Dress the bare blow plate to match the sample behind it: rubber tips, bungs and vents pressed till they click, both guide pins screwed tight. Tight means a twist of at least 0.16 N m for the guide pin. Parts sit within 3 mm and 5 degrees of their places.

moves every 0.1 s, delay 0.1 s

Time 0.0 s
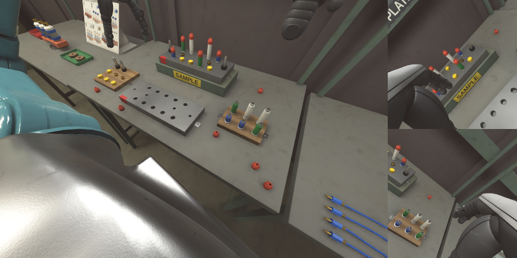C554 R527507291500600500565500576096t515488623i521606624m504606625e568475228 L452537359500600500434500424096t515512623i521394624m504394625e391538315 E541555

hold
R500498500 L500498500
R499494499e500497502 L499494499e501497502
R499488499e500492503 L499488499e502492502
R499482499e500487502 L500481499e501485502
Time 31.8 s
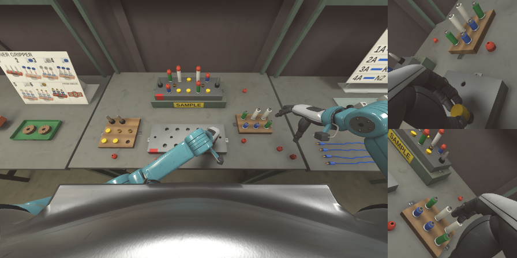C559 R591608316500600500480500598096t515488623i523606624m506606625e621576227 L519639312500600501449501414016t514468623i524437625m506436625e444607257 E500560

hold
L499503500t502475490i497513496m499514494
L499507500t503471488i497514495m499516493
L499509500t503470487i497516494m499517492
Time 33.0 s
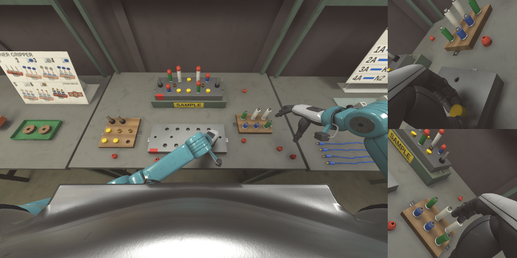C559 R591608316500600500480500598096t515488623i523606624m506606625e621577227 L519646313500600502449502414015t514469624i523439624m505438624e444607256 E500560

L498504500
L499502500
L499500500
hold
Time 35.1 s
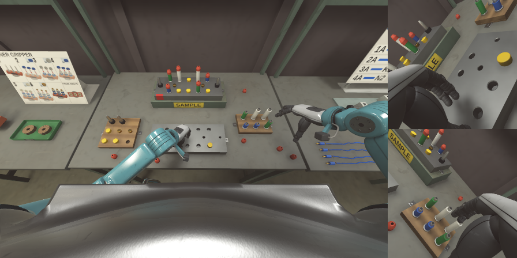C559 R591608316500600500480500598096t515488623i523606624m506606625e621576227 L484639315500600501463501407044t515483624i524424625m506424625e420606249 E500560

L444502504500493501500
L445502504500493500500
L445502504500493500500
L444503504500493500500e463478487
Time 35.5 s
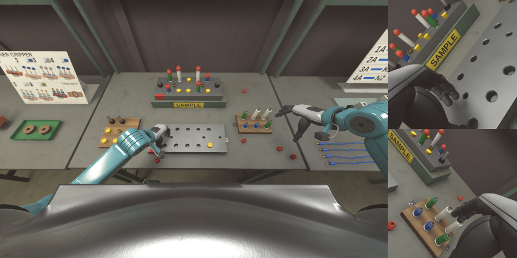C559 R591608316500600500480500598096t515488623i523606624m506606625e621576227 L461639316500600501473501404044t515483624i524424625m506424625e404601242 E500560

L444503503500493500500e464475488
L445503503500493500500
L445502504500493500500
L444502504500493501500
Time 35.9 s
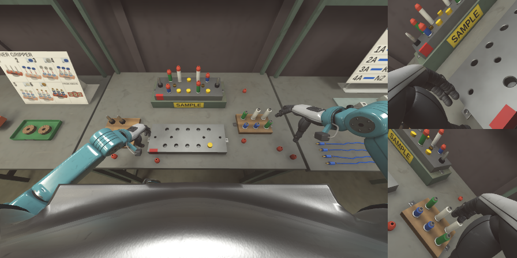C559 R591608316500600500480500598096t515488623i523606624m506606625e621576227 L437641318500600501482501402044t515483624i524424625m506424625e389591237 E500560

L444503504500493501500
L445504503499493500500
L446504503499493500500
L450504503500494500500
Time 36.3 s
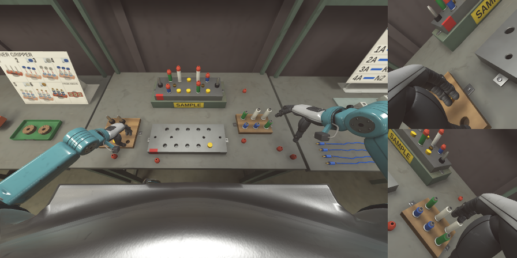C559 R591608316500600500480500598096t515488623i523606624m506606625e621577227 L414642319500600500493500400044t515483624i524424625m506424625e378580233 E500560

L461505502500495500500
L473506502500496500500
L486504501
hold
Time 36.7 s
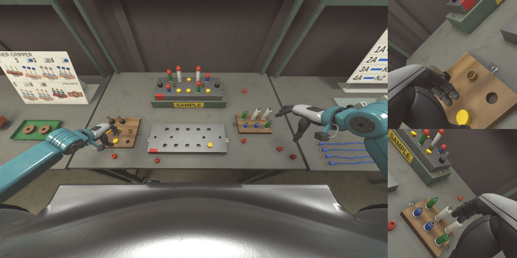C559 R591608316500600500480500598096t515488623i523606624m506606625e621577227 L399644320501600500499500400044t515483624i524424625m506424625e374573231 E500560

hold
hold
hold
L500507501t500497500i500503500m501503500
L501513501t500492500i500508500m501508500
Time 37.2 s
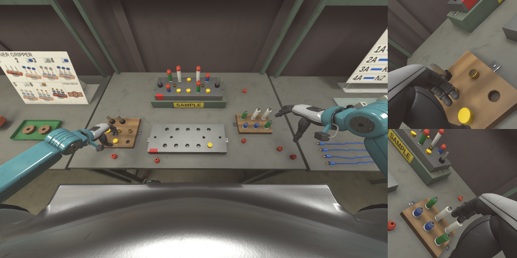C559 R591608316500600500480500598096t515488623i523606624m506606625e621576227 L398644320500600500499500400043t515483624i524424625m506424625e374573231 E500560

L501513501t500488500i500512500m500512500
L500510500t500489500i500512500m500512500
Lt500491500i500505500m500506500
Lt500501500i500504500m500501500
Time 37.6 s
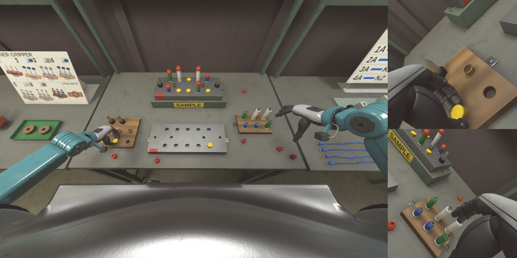C559 R591608316500600500480500598096t515488623i523606624m506606625e621576227 L398649321500600500499500400020t515471624i524437626m507437626e376576232 E500560

Lt500495498i500503499m500504498
Lt501487496i499507498m499508497
Lt501483495i499507497m499508496
Lt501488496i499505498m499506497
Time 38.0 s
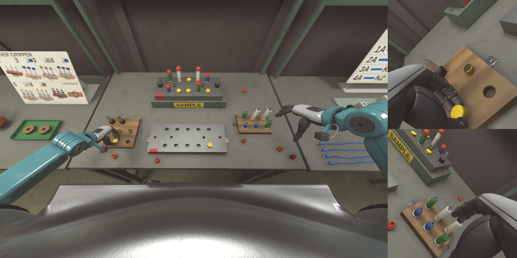C559 R591608316500600500480500598096t515488623i523606624m506606625e621576227 L398649321500600500499500400017t515471624i524439625m506438625e376576232 E500560

Lt501487496i499506498m500507497
hold
L500498500t501487497
L501494500
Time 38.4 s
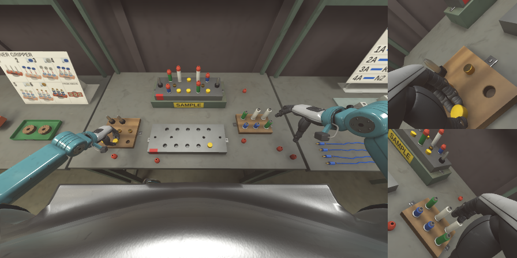C559 R591608316500600500480500598096t515488623i523606624m506606625e621576227 L398649321500600500499500400017t515470624i524438625m506438625e376576232 E500560

L502486500500501501500
L505479501500502501500
L521477504500504500500
L537479507500507500500
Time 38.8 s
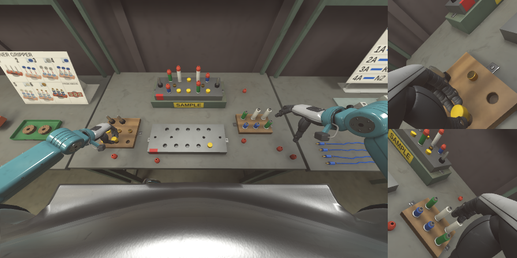C559 R591608316500600500480500598096t515488623i523606624m506606625e621576227 L400643321499600500497500400017t515470624i524439625m506438625e374573232 E500560

L548485508500508500500
L552490509500508500500
L554494509500509499500
L554496510500509499500t501485495i499508498m500508497
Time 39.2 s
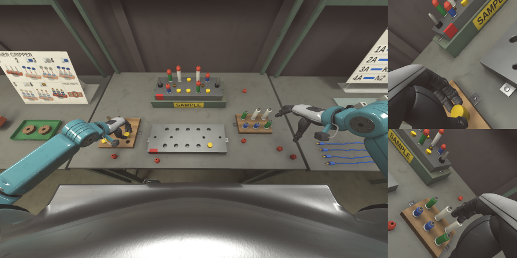C559 R591608316500600500480500598096t515488623i523606624m506606625e621576227 L421637324500600500486500401017t515470624i524439625m506438625e378580237 E500560

L554497510500509500500t501487496i499506498m500507498
L554498509500508500500
L553498509500508500500
L553498509500508499500
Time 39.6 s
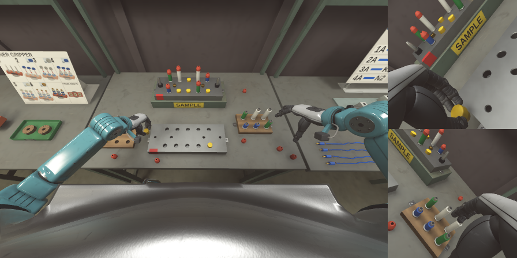C559 R591608316500600500480500598096t515488623i523606624m506606625e621576227 L443636328500600500474500404017t515470624i524439625m507438625e389590247 E500560

L554498509500509499500
L554499509500509500500
L553500510500508500500
L553501509500508500500
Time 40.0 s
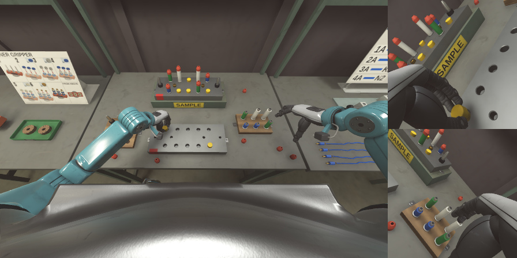C559 R591608316500600500480500598096t515488623i523606624m506606625e621576227 L466635332500600500462500408017t515470624i524439625m507438625e404597258 E500560

L552503508500508500500t501486496i498507498m499508497
L548505508501508500500t502484495i498508498m499509496
L536508506501506499500t502482494i498509497m499510496
L522510504500504499500t502481494
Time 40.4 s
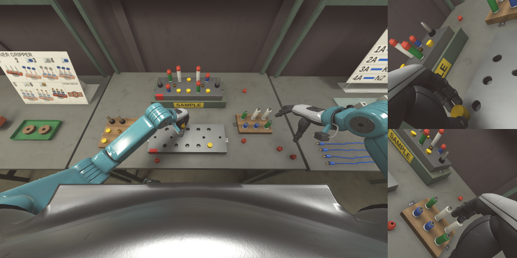C559 R591608316500600500480500598096t515488623i523606624m506606625e621576227 L487637336499600500451500413017t516470624i524439625m506438625e419600267 E500560

L510507502500502499500
Lt501487496i499506498m500507497
hold
hold
L500503501499500500500t501484495i499508498m500508497
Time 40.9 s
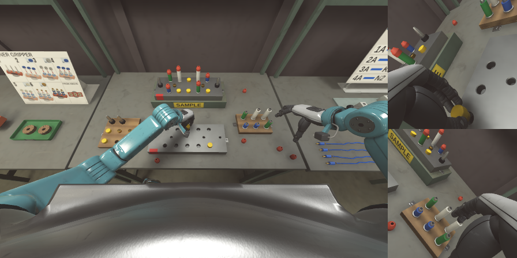C559 R591608316500600500480500598096t515488623i523606624m506606625e621576227 L491639336500600500449500414017t515470624i523439625m506438625e424600269 E500560

L500507501498500500500t502478492i499511496m499511495
L500509501t502477492
L500509500t502476492i498512496m499513495
L500510500
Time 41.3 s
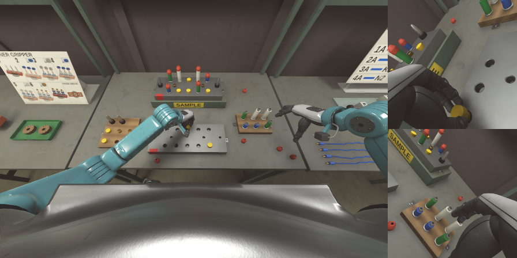C559 R591608316500600500480500598096t515488623i523606624m506606625e621576227 L491642337500600498449499414016t515470624i524439625m506438625e424600269 E500560

L500512500t502475491m500513494
L499514500t503472488i497513495m500515493
L499514500t503469487i497515495m500516493
L499515499t503467485i497515494m500516492
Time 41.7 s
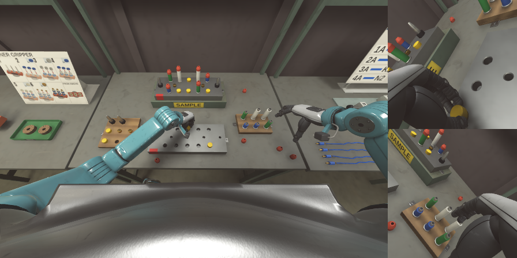C559 R591608316500600500480500598096t515488623i523606624m506606625e621577227 L491644337501600499449499414015t516470624i524440625m505439625e425601269 E500560

L499515499499500501500t503467486i497515494
L499508499
L499504499
L499502500
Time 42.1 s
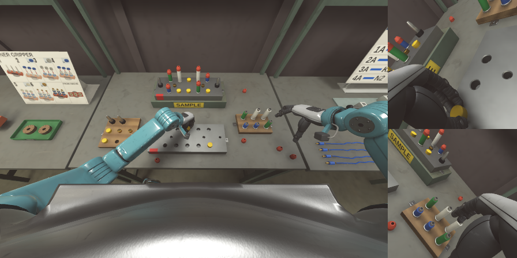C559 R591608316500600500480500598096t515488623i523606624m506606625e621577227 L491645337501600499449500414015t515470624i524441625m506439625e425601268 E500560

L499500500
hold
L499500500
Lt503473490i497512496m499514494
Lt502477492i498510497m499513495
Li498511496
Lt501488497i499506498m500507497
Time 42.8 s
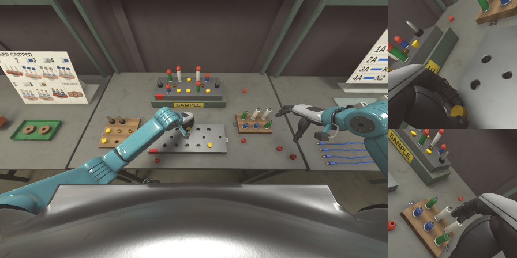C559 R591608316500600500480500598096t515488623i523606624m506606625e621576227 L491645337500600498449499414016t516470624i525440625m506439625e425601268 E500560

L499501500t500499500i499500500m501500500
L499502500t500501500i500499500m500499500
Lt500501500i500499500m500498500
L500496500t500502500i500499500m500498500
L500487500t500502500i499498500m500497500e496497505
L489482498500498500500t500507499i500491499m500491499
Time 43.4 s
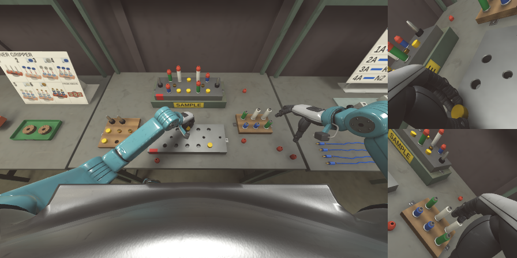C559 R591608316500600500480500598096t515488623i523606624m506606625e621576227 L491644337500600498449498414022t516473624i525437626m506436626e425601268 E500560

L469485495500495500500t499510500i500487500m500488500
L454491493500493500500m500491500
L447496492500493500500t500504500
L445499491500493500500t500501500
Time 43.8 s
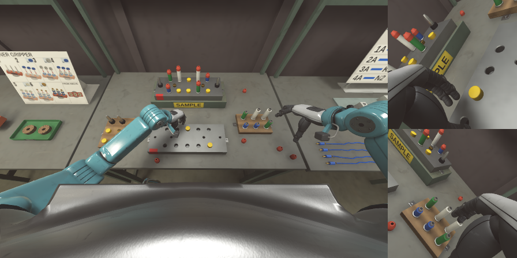C559 R591608316500600500480500598096t515488623i523606624m506606625e621576227 L477638335500600499456499410042t515482624i524425626m506424625e416600265 E500560

L445501491500493500500
L446502492500492500500
L446503492500492501500
L445503492500492501500
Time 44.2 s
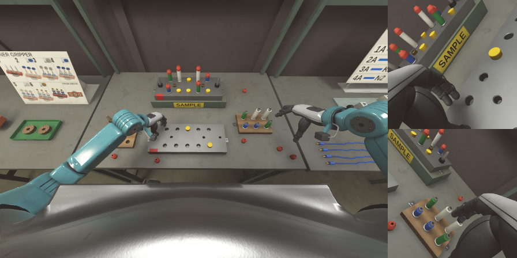C559 R591608316500600500480500598096t515488623i523606624m506606625e621576227 L454639331501600499466499406044t515482624i524424626m506424625e399596255 E500560

L445503492500493500500
L445502492500493500500
L445502491500492500500
L445503491500492500500
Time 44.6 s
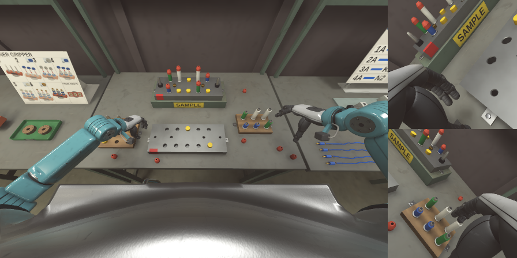C559 R591608316500600500480500598096t515488623i523606624m506606625e621576227 L431640328500600499476499403044t515482624i524424626m506424625e386588245 E500560

L446503492500492501500e475470483
L446503492500492501500e478470485
L445503492500492500500
L446504492500493500500
